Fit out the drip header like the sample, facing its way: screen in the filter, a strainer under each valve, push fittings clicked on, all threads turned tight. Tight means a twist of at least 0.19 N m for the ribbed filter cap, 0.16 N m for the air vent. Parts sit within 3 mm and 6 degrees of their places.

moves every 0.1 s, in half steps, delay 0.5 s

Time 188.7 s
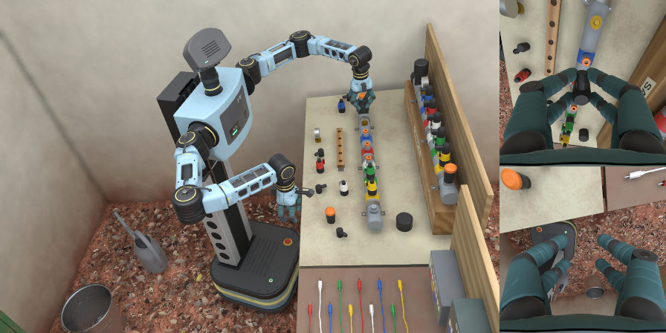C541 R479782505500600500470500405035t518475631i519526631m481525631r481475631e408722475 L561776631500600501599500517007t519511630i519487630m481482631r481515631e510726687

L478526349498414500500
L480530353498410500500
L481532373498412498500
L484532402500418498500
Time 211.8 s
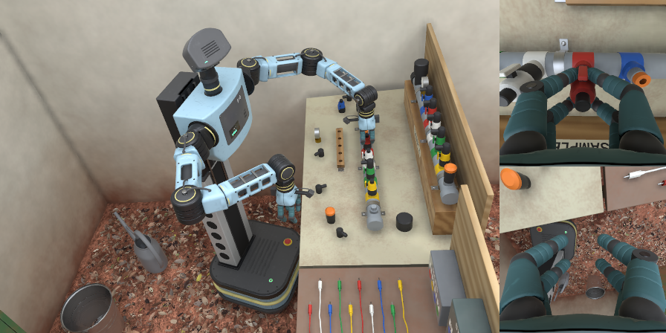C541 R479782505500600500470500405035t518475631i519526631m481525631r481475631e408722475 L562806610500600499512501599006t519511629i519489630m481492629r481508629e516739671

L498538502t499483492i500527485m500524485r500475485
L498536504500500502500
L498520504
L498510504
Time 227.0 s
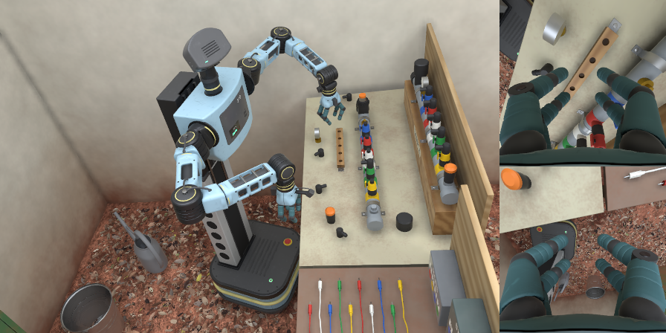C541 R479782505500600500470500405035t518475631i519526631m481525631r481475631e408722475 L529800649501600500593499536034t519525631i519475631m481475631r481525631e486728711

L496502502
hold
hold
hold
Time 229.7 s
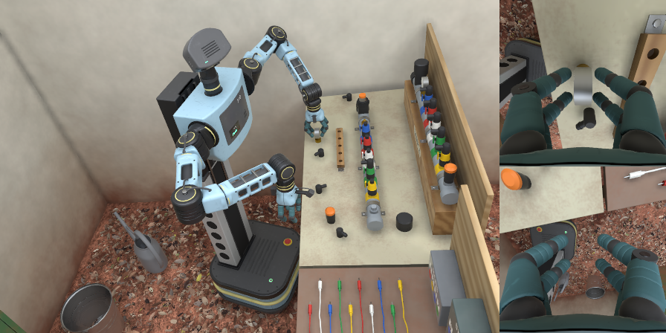C541 R479782505500600500470500405035t518475631i519526631m481525631r481475631e408722475 L513822656500600500599500488027t519522631i519478631m481478631r481522631e481728713

Lt500495500i500504500m500505500r500495500
Lt500495498i500507497m500508497r500492497
Lt500485493i500525488m500525488r500475488
L500496500t500475485i500539475m500538474r500462474
L504476500t500472483i500541471m500542470r500459470
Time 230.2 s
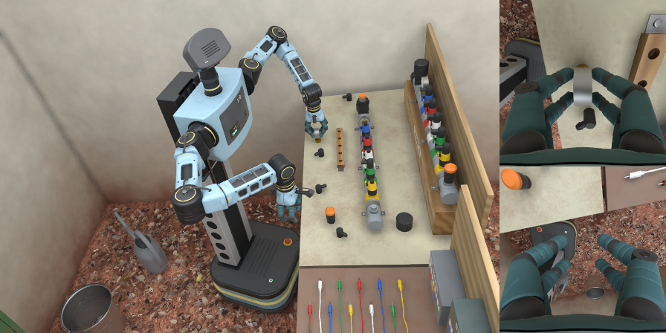C541 R479782505500600500470500405035t518475631i519526631m481525631r481475631e408722475 L513822656500600500599500488019t519517631i519482631m481483631r481518631e481728713

L516454500i500541471m500541470
L547434497t499474485r500460471
L581422495
L609420494
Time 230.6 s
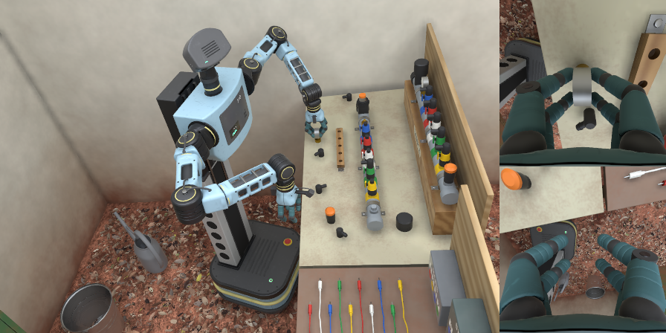C541 R479782505500600500470500405035t518475631i519526631m481525631r481475631e408722475 L513823656500600500599500488014t519514630i519484630m481485631r481515631e481728713

L625422493
L636426492
L638432491
L642438491
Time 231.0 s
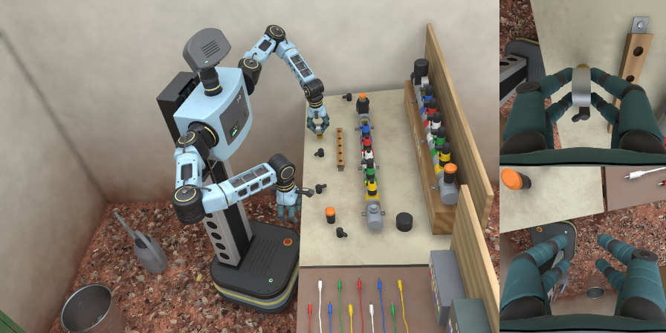C541 R479782505500600500470500405035t518475631i519526631m481525631r481475631e408722475 L518816656500600500599500488013t519513630i519484630m481485631r481514630e480727714

L640446491e579508438
L628464492
L609482494
L571494496
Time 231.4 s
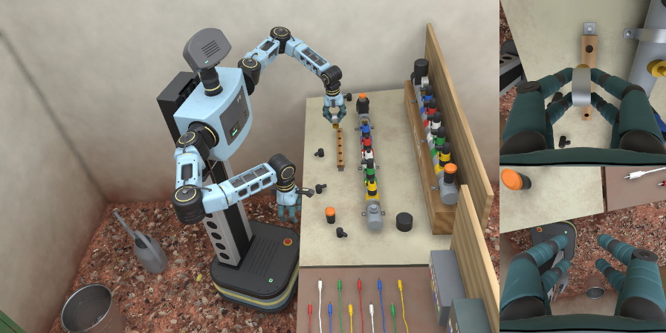C541 R479782505500600500470500405035t518475631i519526631m481525631r481475631e408722475 L538804655499600500599501488013t518513630i519484630m481485631r481514630e487728710

hold
L512500499
hold
hold
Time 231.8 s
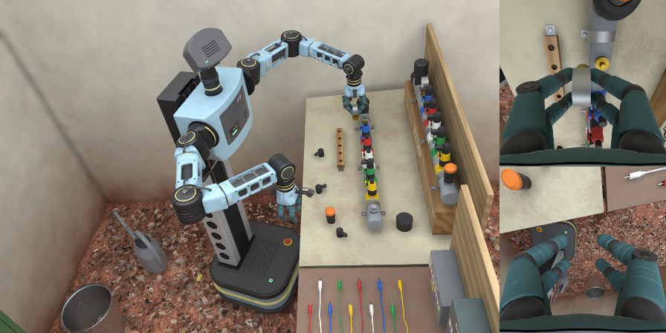C541 R479782505500600500470500405035t518475631i519526631m481525631r481475631e408722475 L560796654499600500599501487013t518513630i519484630m481485631r481514630e499730701

L498500500500500498500
L498498500
hold
L498502502500500500500
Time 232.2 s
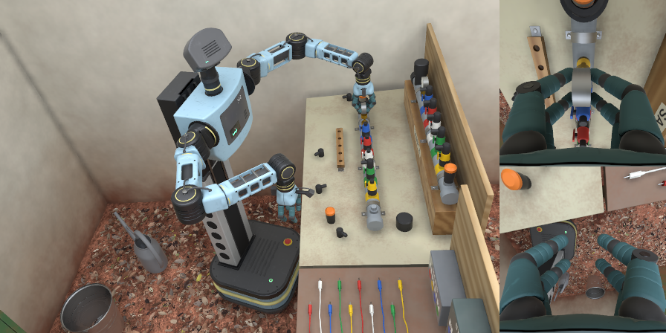C541 R479782505500600500470500405035t518475631i519526631m481525631r481475631e408722475 L567796653500600500599500487013t518513630i519484630m481485631r481514630e504731696

L500510502500502504500
L502518502
L500524500
L498530500
L498532500
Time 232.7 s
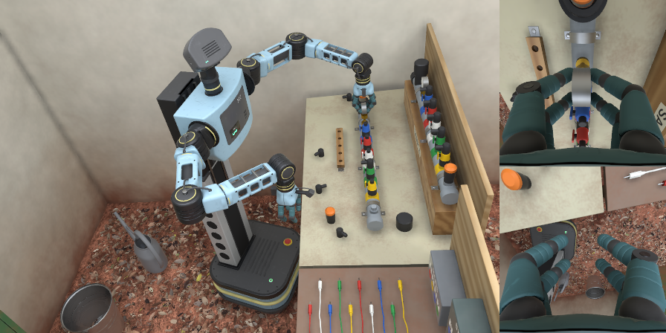C541 R479782505500600500470500405035t518475631i519526631m481525631r481475631e408722475 L567796653500600500599500487013t518513630i519484630m481485631r481514630e504731696

L498526502
L498516500
Lt500475486i500541470m500541469r500461472
L498502500
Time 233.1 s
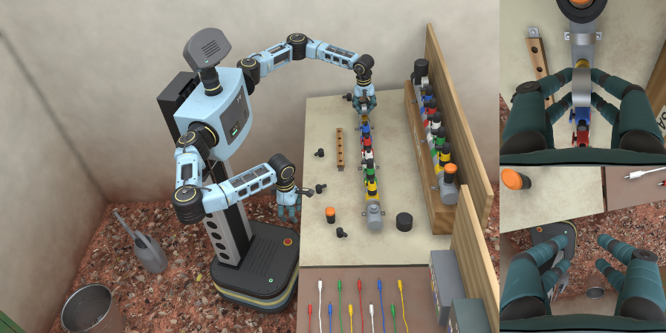C541 R479782505500600500470500405035t518475631i519526631m481525631r481475631e408722475 L568799653499600500599501487013t518513630i519484630m481485631r481514630e505732695

hold
hold
L498510500t500472483i500544465m500544464r500457466
L498518500t500471482i500545464m500545463r500456465
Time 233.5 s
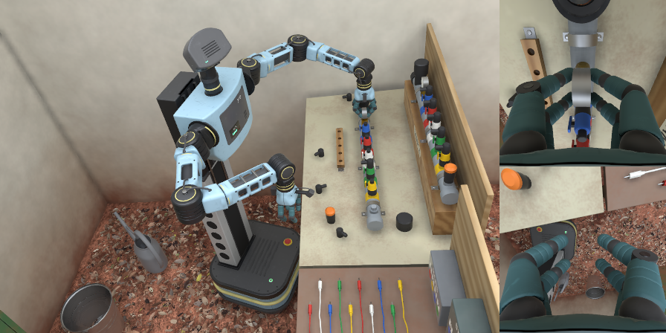C541 R479782505500600500470500405035t518475631i519526631m481525631r481475631e408722475 L567803654498600500599502487013t518513630i519484630m481485631r481514630e505733694

L498526500m500545462
L498530500
L498532502t500470481i500544465m500544464r500456464
L500528502
L500516502
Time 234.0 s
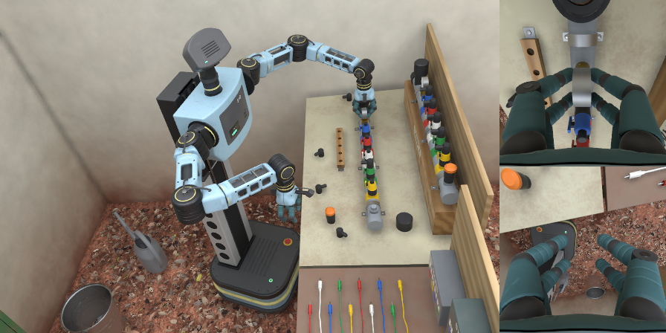C541 R479782505500600500470500405035t518475631i519526631m481525631r481475631e408722475 L567803653499600500599501487013t519513630i519485630m481485630r481514630e505733694

L500506502
L500500502
L500494500
hold
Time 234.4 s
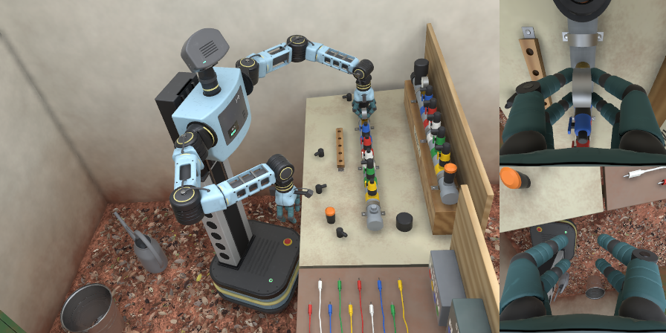C541 R478782505500600500470500405035t518475631i519526631m481525631r481475631e409722475 L567804653499600500599501487012t519513629i519485630m481485630r481514630e505734694

hold
hold
hold
L500494500
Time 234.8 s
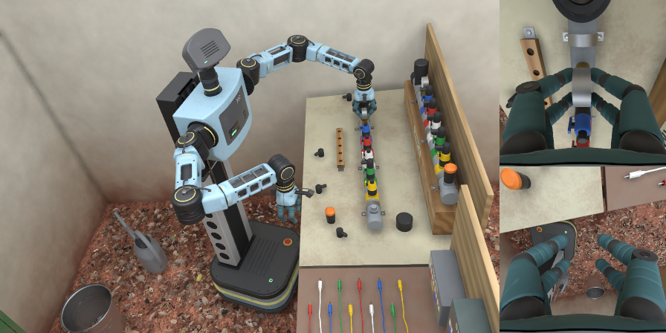C541 R479782505500600500470500405035t518475631i519526631m481525631r481475631e409722475 L567803653498600500599502487012t519513629i519485630m481485630r481514630e505734694

L500492500
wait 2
L498494500t500476487i500537477m500537476r500464476
Lt500491496i500514494m500514494r500486494
L498496500t500501500i500499500m500499500r500501500
Lt500503500i500497500m500497500r500503500
Lt500505500i500496500m500496500r500505500
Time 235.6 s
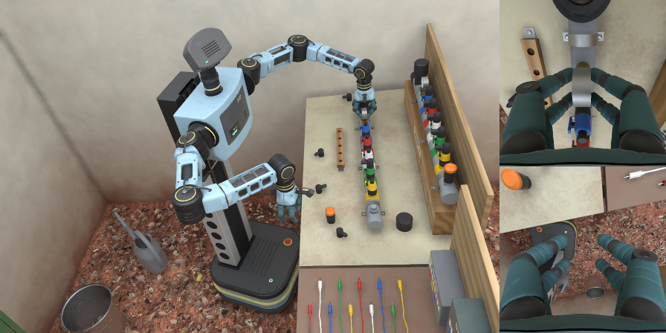C541 R479782505500600500470500405035t518475631i519526631m481525631r481475631e408722475 L567803653498600500599502487013t519513629i519484630m481485631r481514630e505733694

L498494500t500509501i500493500m500492500r500509500
L498478500i500493500
L498454500i500496500m500495500r500505500
L498420502500504500500
L497392510500510500500
L491392543500530500500
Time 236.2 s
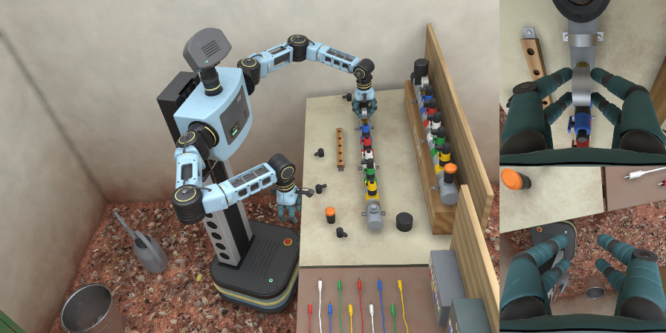C541 R479782505500600500470500405035t518475631i519526631m481525631r481475631e408722475 L567803653499600500599501487022t519518630i519480631m481481631r481519631e505733694

L485412581500552500500
L481456621500568500500
L479498641500574500500
L478532649500572500500
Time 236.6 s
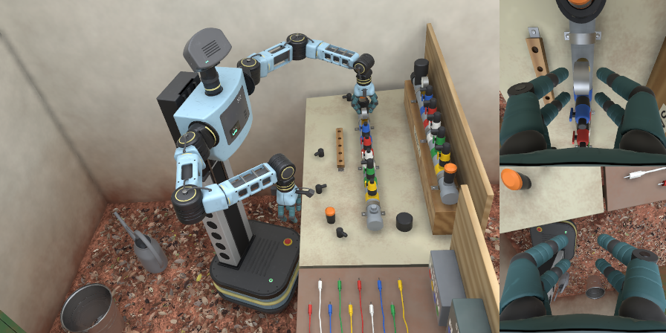C541 R479782505500600500470500405035t518475631i519526631m481525631r481475631e408722475 L568795654499600500599501486033t519524631i519475631m481475631r481525631e504732695

L478552649500570500500
L478564645500568500500
L477572642502566498500
L477578638502564498500
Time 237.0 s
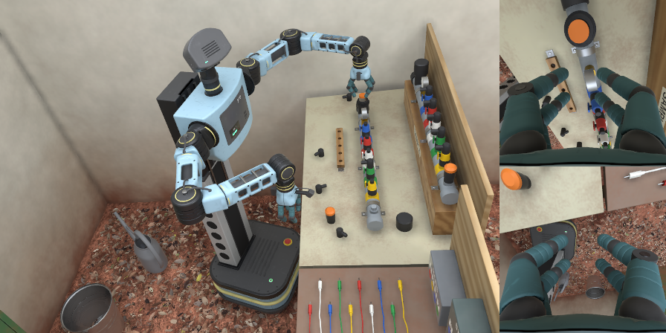C541 R479782505500600500470500405035t518475631i519526631m481525631r481475631e408722475 L566782666499600500591501459033t519524631i519475631m481475631r481525631e499728701

L477582638502564498500
L480588635500564498500
L480592629500564498500
L482590611502564498500
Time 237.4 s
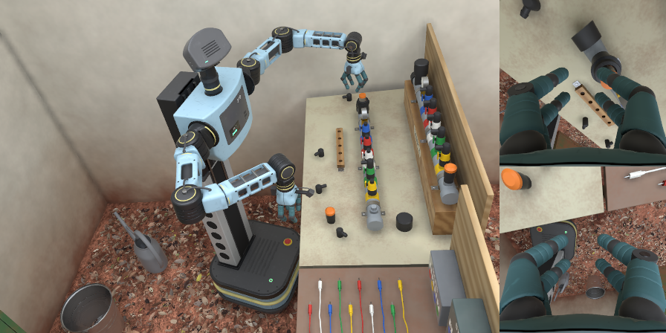C541 R479782505500600500470500405035t518475631i519526631m481525631r481475631e408722475 L563791690499600499569501428033t519524631i519475631m481475631r481525631e490727708

L486582589502558496500
L490556557502542496500
hold
L497510510
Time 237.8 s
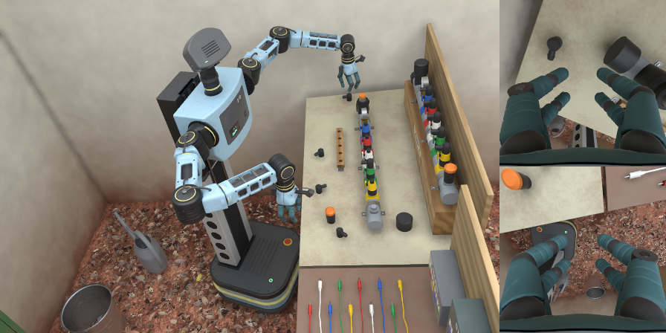C541 R479782505500600500470500405035t518475631i519526631m481525631r481475631e408722475 L560805712499600499540500408033t519524631i519475631m481475631r481525631e486728710

hold
hold
hold
L498514498500502500500t499499500i500503500m500503500r500497500
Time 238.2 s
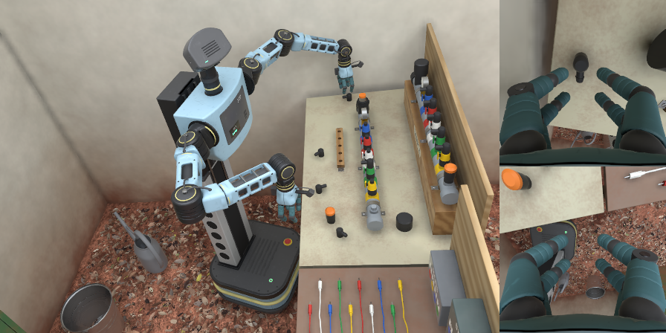C541 R479782505500600500470500405035t518475631i519526631m481525631r481475631e408722475 L558817726500600500512500401033t519524631i519475631m481475631r481525631e489731709

L498528496500506502500t499493498i500511497m500512497r500489497
L498542496t500497500i500504500m500505499r500496500
L500546498t500491498i500512497m500513496r500488497
L498542500t500503502i500496502m500495502r500505502
L498534498m500494502
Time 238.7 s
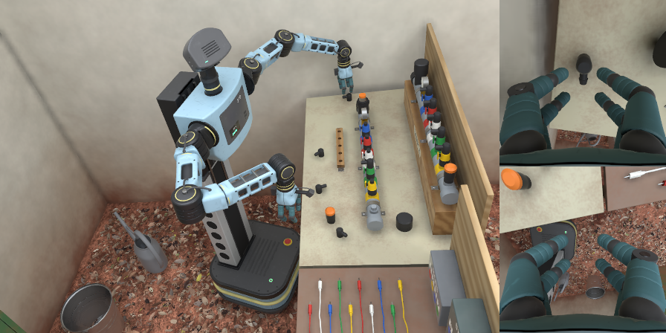C541 R479782505500600500470500405035t518475631i519526631m481525631r481475631e408722475 L558818726501600500510500400033t519524631i519475631m481475631r481525631e489732708

L498522498t500505501
Lt500502500i500496501
L498502500i500498500r500501500
hold
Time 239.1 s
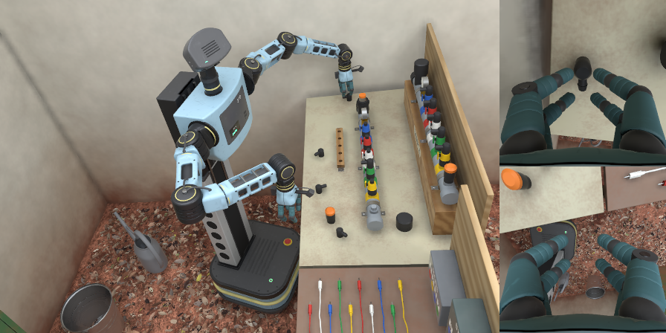C541 R479782505500600500470500405035t518475631i519526631m481525631r481475631e408722475 L558823726499600500507500400021t519519630i519482630m481483629r481518629e492734706

hold
hold
hold
L498496498
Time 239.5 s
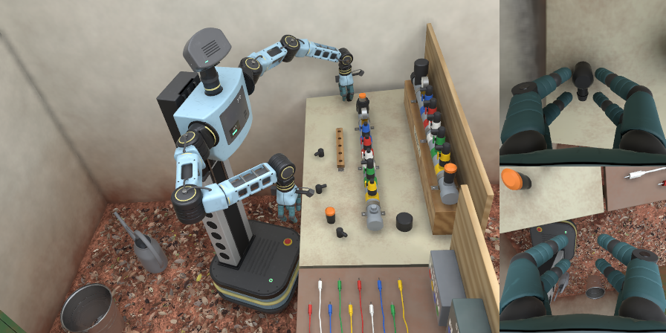C541 R479782505500600500470500405035t518475631i519526631m481525631r481475631e408722475 L558828726499600500507500400028t518523631i519478631m481478631r481523631e494737704

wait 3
L496500500t500495500i500505500m500505500r500495500
hold
Lt500495500i500505500m500505500r500495500
Lt500495500i500505500m500505500r500495500
Lt501500500i500501500m500505500r500495500
Lt500501500m500505500r500495500
Lm500505500r500495500
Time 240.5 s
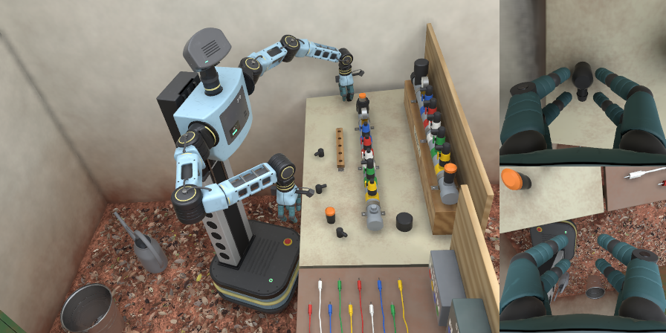C541 R479782505500600500470500405035t518475631i519526631m481525631r481475631e408722475 L558828726500600500507500400028t518522631i519478631m481478631r481522631e494737704

L496496498m500506500r500498500
L493478489500502500500t500493497i500510496m500509496r500491496
L489454475t500486495i500520492m500518491r500482491
L476434441500504500500t500482493i500527488m500525486r500474486
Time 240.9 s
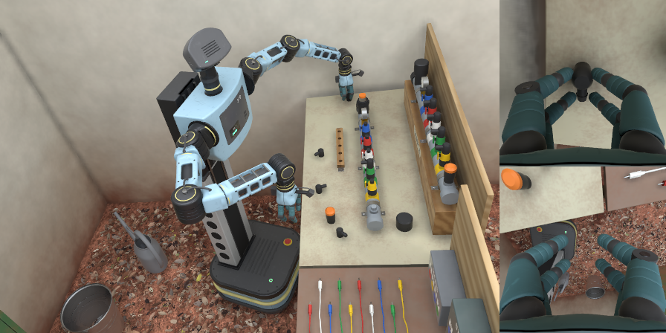C541 R479782505500600500470500405035t518475631i519526631m481525631r481475631e408722475 L558828726500600500507500400020t519518631i519481632m481484631r481516631e494737705

L464424406500506500500
L457422377500508500500i500525488r500476487
L459424361498508500500
L463426353498508500500
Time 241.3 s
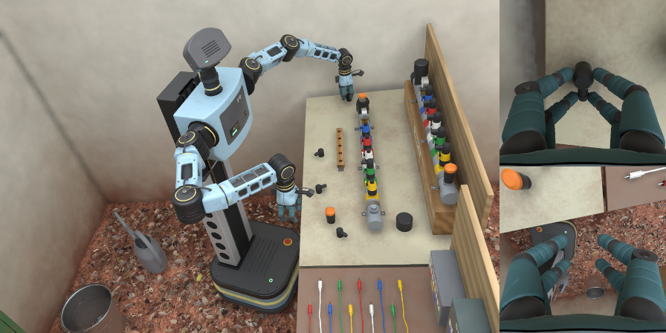C541 R479782505500600500470500405035t518475631i519526631m481525631r481475631e408722475 L558828725499600500507500400020t519518631i519482631m481487632r481514632e493736705

L470430350498508500500
L478432347500508500500
L486434346500508502500
L497436343498506502500
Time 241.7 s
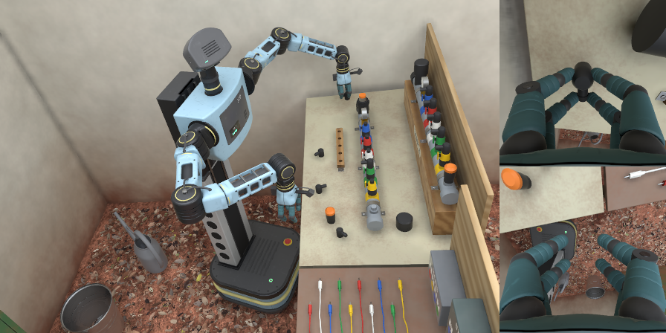C541 R479782505500600500470500405035t518475631i519526631m481525631r481475631e408722475 L553817713500600501504501400017t519516630i519483631m481488631r481512631e485728711

L507438342498506502500
L519440343498508502500
L527442346500508500500e589528437
L537446347500508500500e595522424
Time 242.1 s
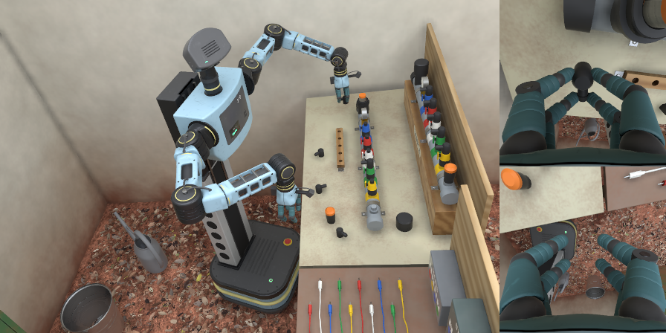C541 R479782505500600500470500405035t518475631i519526631m481525631r481475631e409722475 L549806690501600501499501400017t519516630i519483631m481488631r481512631e480725713

L544452350500508500500
L547466362498508500500
L543480384498508500500
L528492423
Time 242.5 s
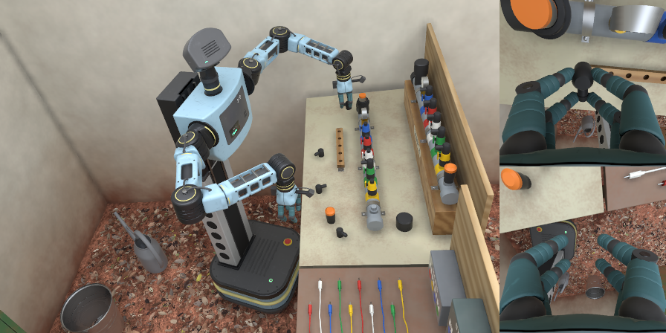C541 R479782505500600500470500405035t518475631i519526631m481525631r481475631e409722475 L550796665500600501496501400017t519516630i519483631m481488631r481512631e489728709

L514496459
L504498484500502498500
hold
hold
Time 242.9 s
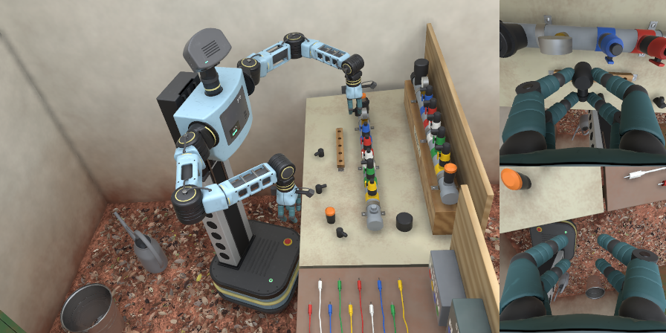C541 R479782505500600500470500405035t518475631i519526631m481525631r481475631e408722475 L557789641499600501491501400017t519516630i519483631m481488631r481512631e504732696

hold
L502502502500502502500
L502506504
L504510504500504504500
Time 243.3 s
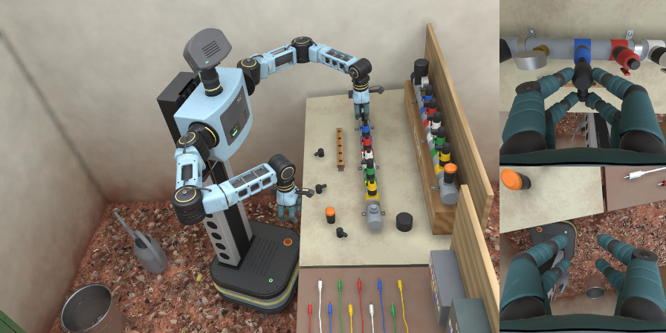C541 R479782505500600500470500405035t518475631i519526631m481525631r481475631e408722475 L561788631499600500489500401017t519516630i519483631m481488631r481512631e509733688

L504514504501504506500
L502520502
L500524500
L498530500
